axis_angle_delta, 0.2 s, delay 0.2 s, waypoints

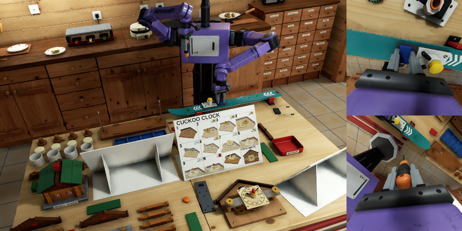R 405 -80 428, 0 0 -100, 93 -38 0, 33. L 419 129 75, 1 1 -100, 40 -92 0, 27. Base. Camera 2026 172 1078, -80 -18 -57, -17 98 -6

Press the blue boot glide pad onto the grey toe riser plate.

right position: 0.1 0.1 0.0; rotation: -0.76 -0.65 -0.03 0.2; gripper: 0.0
left position: 0.0 0.0 -1.7; rotation: 0.76 0.53 0.38 0.3; gripper: 0.1
base: 0.0 0.0 0.0
